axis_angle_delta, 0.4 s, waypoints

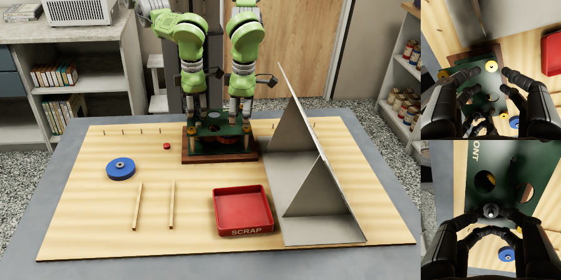R 533 -51 122, 0 -1 -100, 99 14 0, 22, tips 19 -18 146, 18 20 146, -18 5 140, -18 -4 140. L 609 76 143, 0 0 -100, 94 -35 0, 36, tips 18 26 147, 18 -26 147, -18 -26 147, -18 26 147. Base. Camera 1405 -113 698, -78 10 -61, 14 99 -2

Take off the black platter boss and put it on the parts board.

right position: 0.0 0.0 1.9; gripper: 0.7; thumb: 0.0 3.2 -1.7; index: 0.0 -4.5 -2.8; middle: 0.0 -2.8 -1.8; ring: 0.0 2.7 -1.7
left gripper: 3.6; thumb: 0.0 0.0 0.0; index: 0.0 0.0 0.0; middle: 0.0 0.0 0.0; ring: 0.0 0.0 0.0
base: 0.0 0.0 0.0
